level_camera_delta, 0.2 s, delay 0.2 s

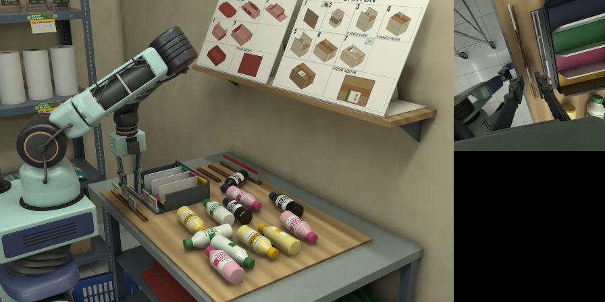R -305 640 1427, 0 100 1, 83 0 56, 30. Base. Camera 726, 0 34 94, 100 1 0

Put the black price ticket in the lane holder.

R498533501501500499500 B500500500
